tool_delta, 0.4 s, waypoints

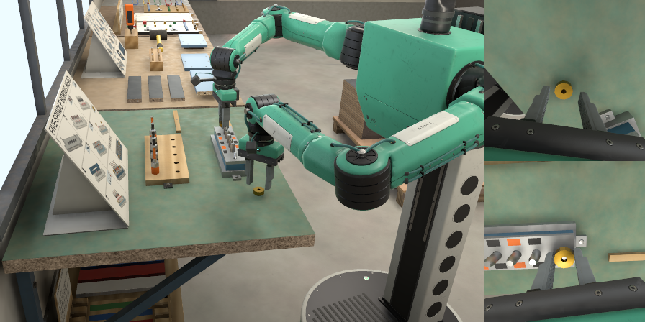R -37 604 1451, 0 100 0, -32 0 95, 29. L 68 636 1124, 0 100 0, -88 0 48, 45. Base. Camera 675, 2 46 89, 100 -4 0

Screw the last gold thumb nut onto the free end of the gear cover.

R500501502500500500471 L500499522500500499500 B500500500
